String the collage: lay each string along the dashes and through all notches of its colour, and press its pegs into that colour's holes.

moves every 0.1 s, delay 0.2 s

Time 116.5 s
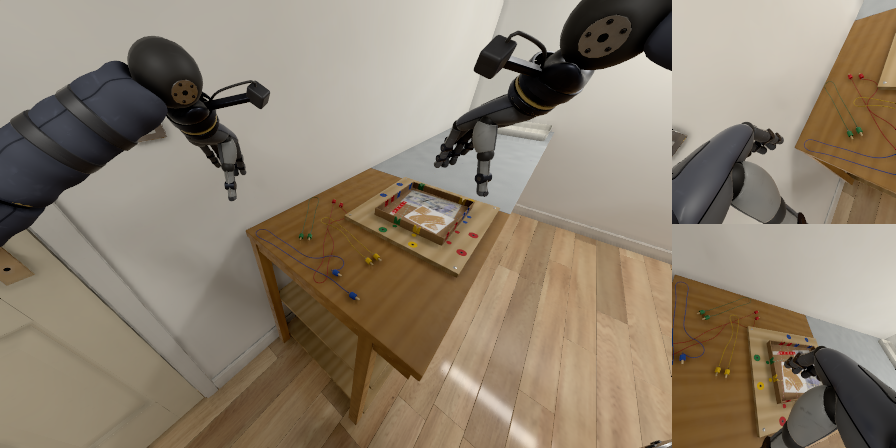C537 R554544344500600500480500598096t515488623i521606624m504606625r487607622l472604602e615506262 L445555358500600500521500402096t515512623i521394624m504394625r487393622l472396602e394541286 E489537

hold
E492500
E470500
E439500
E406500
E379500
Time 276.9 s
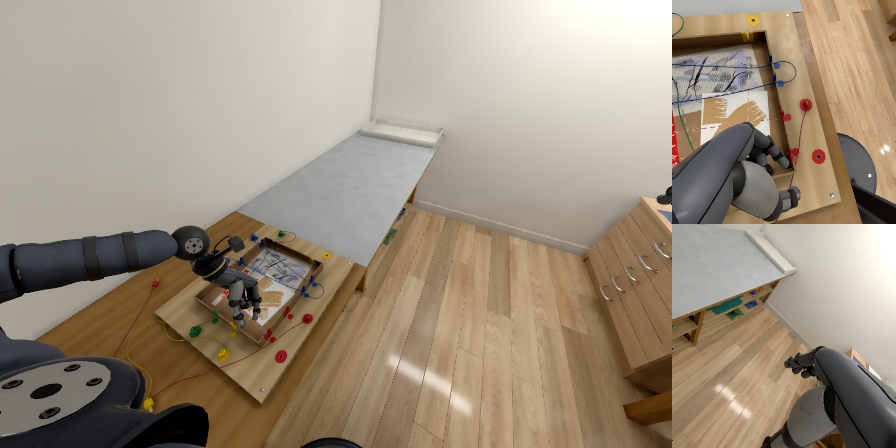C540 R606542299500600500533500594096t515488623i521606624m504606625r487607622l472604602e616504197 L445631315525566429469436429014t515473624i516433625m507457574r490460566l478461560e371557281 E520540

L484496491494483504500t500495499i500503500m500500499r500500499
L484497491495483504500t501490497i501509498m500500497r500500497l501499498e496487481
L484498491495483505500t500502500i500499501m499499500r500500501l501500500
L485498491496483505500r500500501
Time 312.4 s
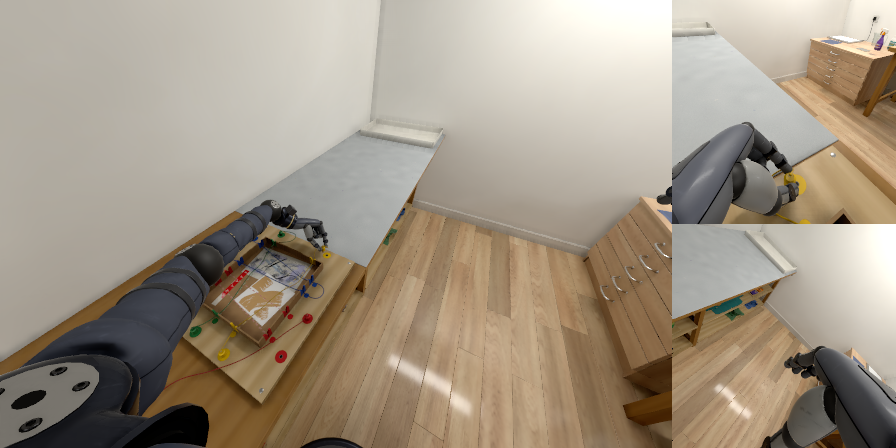C540 R606542299500600500533500594096t515488623i521606624m504606625r487607622l472604602e616504197 L486648393544579457431500428005t514469625i516443626m507455563r490457556l478458551e427593323 E520540

hold
hold
hold
hold
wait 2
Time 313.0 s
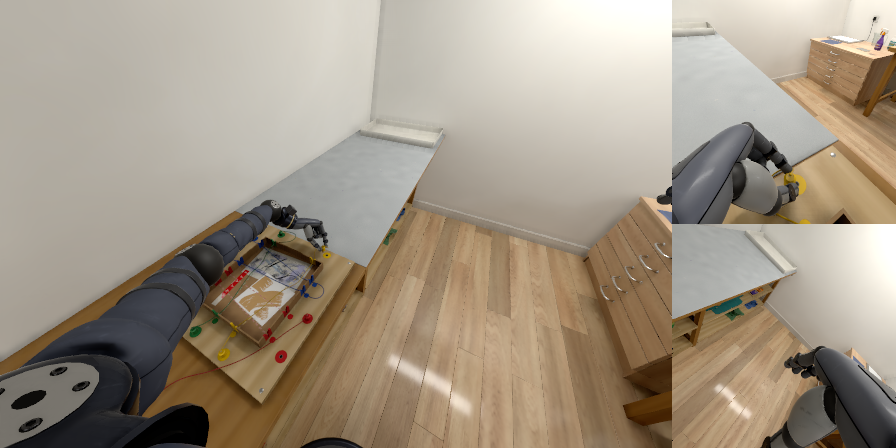C540 R606542299500600500533500594096t515488623i521606624m504606625r487607622l472604602e616504197 L486648393544579457431500428005t514469625i516443626m507455563r490457556l478458551e427593323 E520540

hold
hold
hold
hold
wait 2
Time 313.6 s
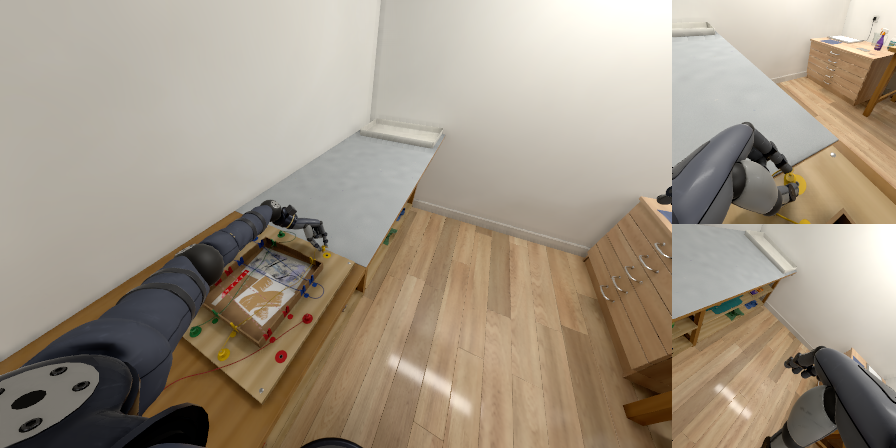C540 R606542299500600500533500594096t515488623i521606624m504606625r487607622l472604602e615504197 L486648393544579457431500428005t514469625i516443626m507455563r490457556l478458551e427593323 E520540

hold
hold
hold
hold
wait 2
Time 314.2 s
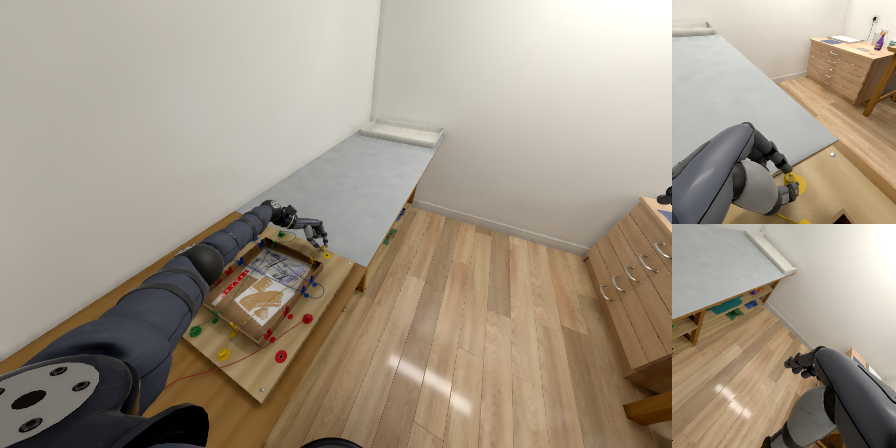C540 R606542299500600500533500594096t515488623i521606624m504606625r487607622l472604602e615504197 L486648393544579457431500428005t514469625i516443626m507455563r490457556l478458551e427593323 E520540

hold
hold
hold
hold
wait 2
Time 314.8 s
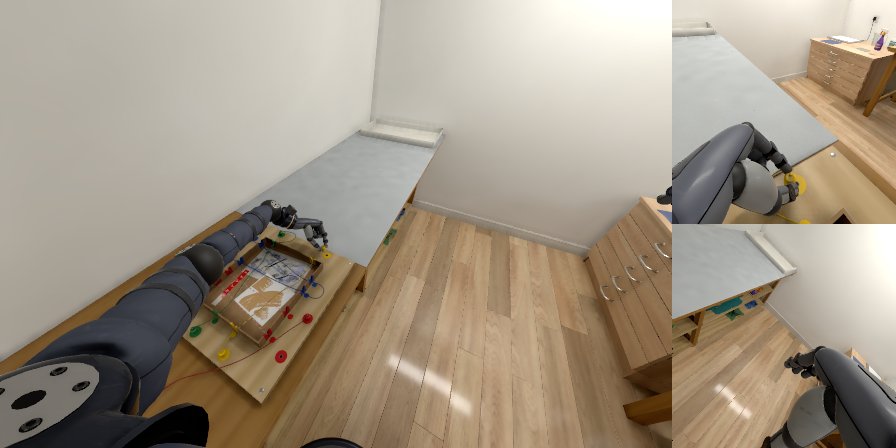C540 R606542299500600500533500594096t515488623i521606624m504606625r487607622l472604602e615504197 L486648393544579457431500428005t514469625i516443626m507455563r490457556l478458551e427593323 E520540

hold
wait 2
L497499511505497503500
L493497522510495507500
L491495527513494509500
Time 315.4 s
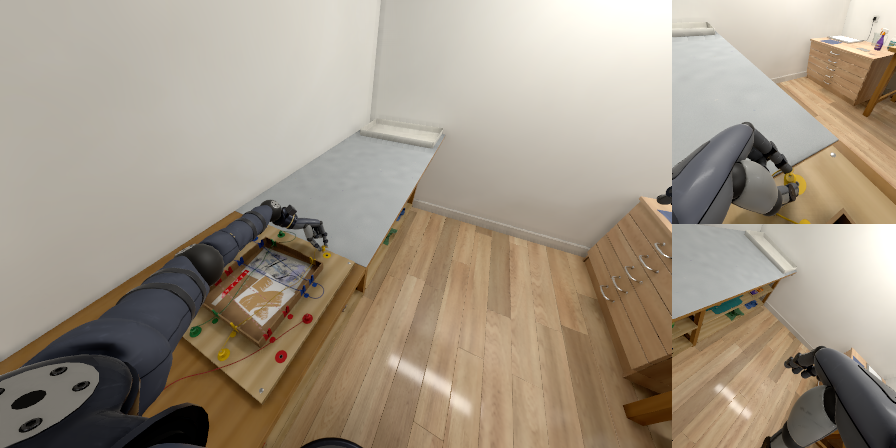C540 R606542299500600500533500594096t515488623i521606624m504606625r487607622l472604602e615504197 L486648393544579458431500427005t514469625i516443626m507455563r490457556l478458551e427593323 E520540

L491496529514494510500
L491497530515494510500
L491496531515494510500t502488496i502512496
L491497530514494511500t502486496i502514495e505490505
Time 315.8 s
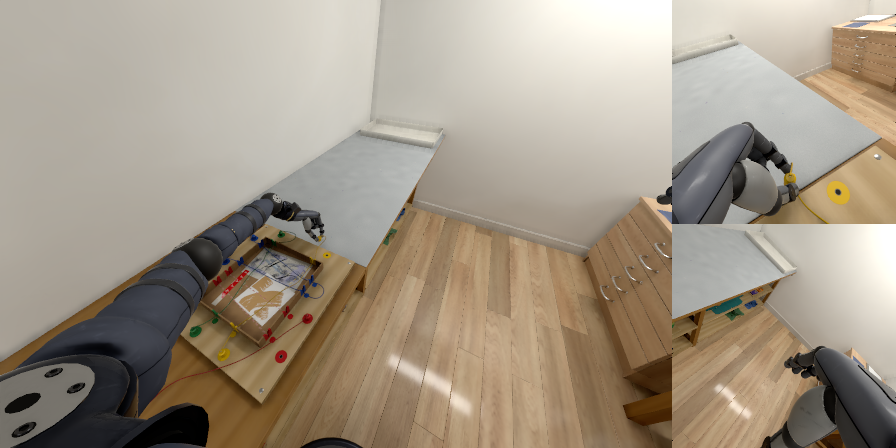C540 R606542299500600500533500594096t515488623i521606624m504606625r487607622l472604602e616504197 L481646407535591479438506422005t514469625i516443626m507455563r490457556l478458551e427590324 E520540

L492496530514494511500t501488497i501512496e508490506
L492497528513495510500t502486496i502513495e512493505
L493498524512496509500t502484495i502515494e512495504
L496498514t502486496i502513495
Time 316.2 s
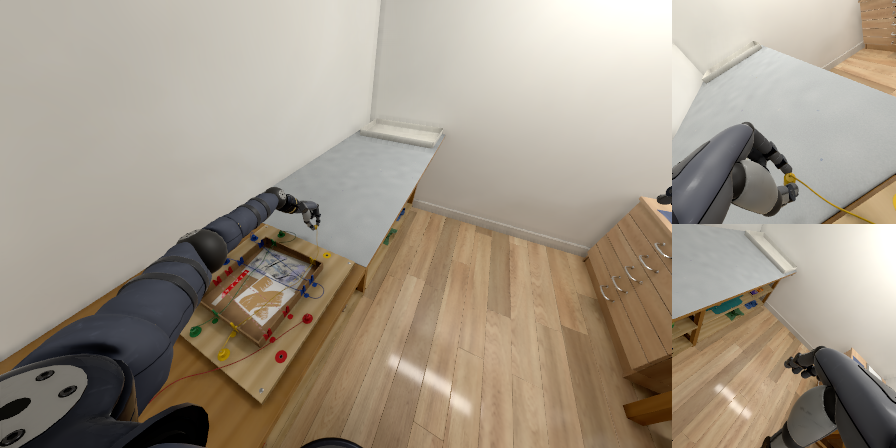C540 R606542299500600500533500594096t515488623i521606624m504606625r487607622l472604602e616504197 L477645421521598501443513419005t514469625i516443626m507455563r490457556l478458551e430586327 E520540

Lt502488497i501511497
L500500500501500500500t502489497i502510497
hold
hold
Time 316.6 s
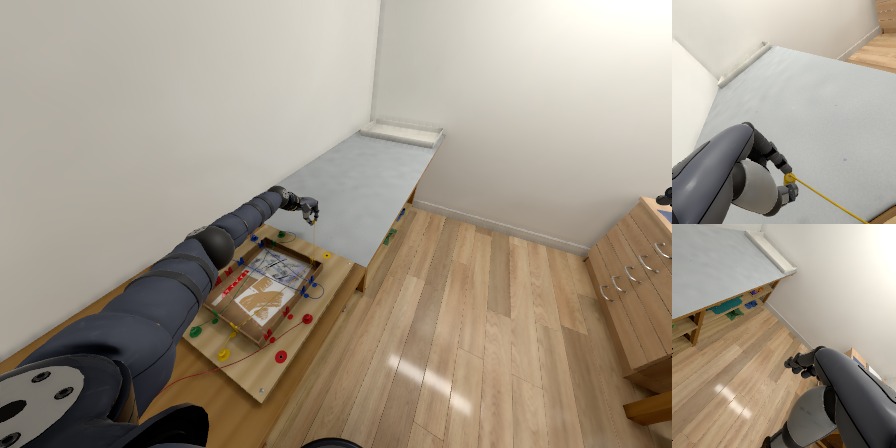C540 R606543299500600500533500594096t515488623i521606624m504606625r487607622l472604602e615505197 L475645426515598510444516419005t514469625i516443626m507455563r490457556l478458551e434585328 E520540

hold
hold
hold
hold
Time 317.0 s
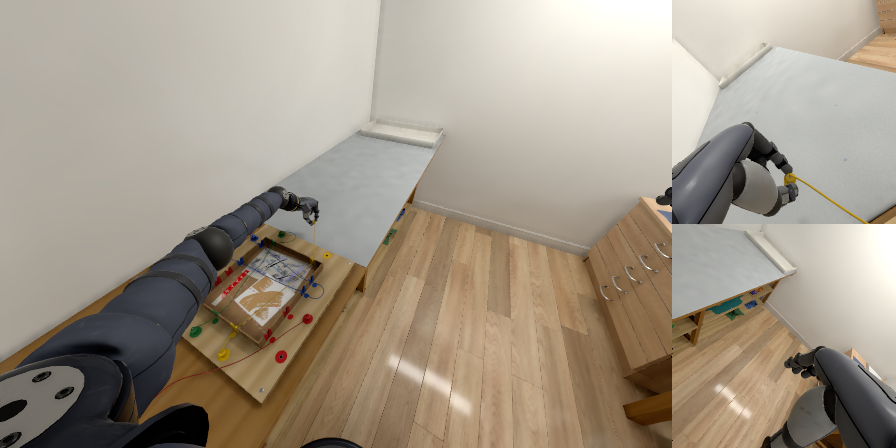C540 R606543299500600500533500594096t515488623i521606624m504606625r487607622l472604602e616505197 L475645426515598511444517419005t514469625i517443626m507455563r490457556l478458551e433585328 E520540

hold
hold
hold
hold
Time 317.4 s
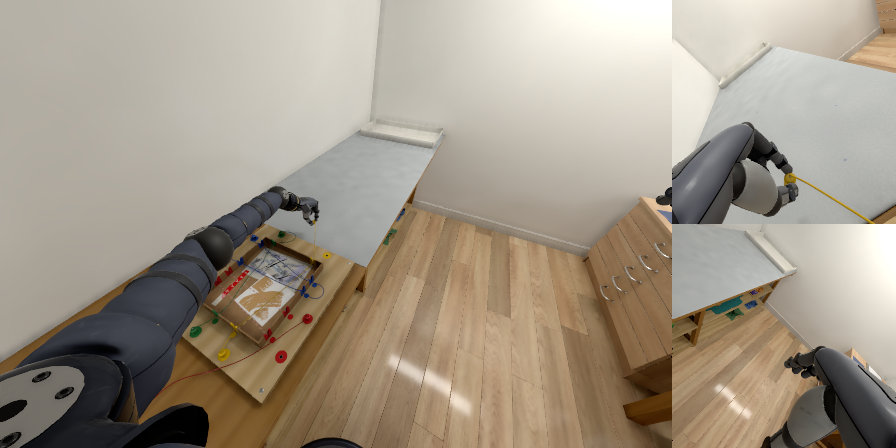C540 R606543299500600500533500594096t515488623i521606624m504606625r487607622l472604602e616505197 L475645426515598511444517419005t514469625i517443626m507455563r490457556l478458551e433585328 E520540

hold
hold
hold
hold
